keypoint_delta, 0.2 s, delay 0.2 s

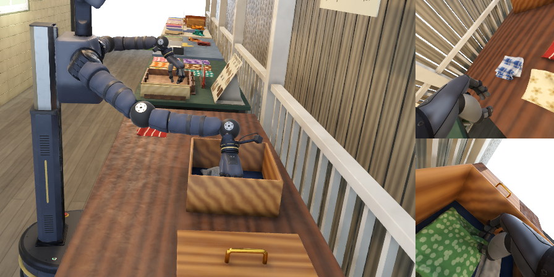R 136 647 1296, -1 100 0, 12 0 -99, 13, tips 15 32 124, 24 61 126, 6 61 125, -10 40 66, -21 39 60. L -140 500 2340, -1 100 0, -91 -1 41, 21, tips 16 -29 124, 23 -65 125, 7 -65 125, -10 -40 66, -21 -39 60. Base. Camera 686, 3 33 94, 100 -8 0

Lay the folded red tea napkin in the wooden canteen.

R498468504501499506504500497t500500500i500500500m500500500l499500500 L500500500496500502504500498i500500500m500500500l500500500
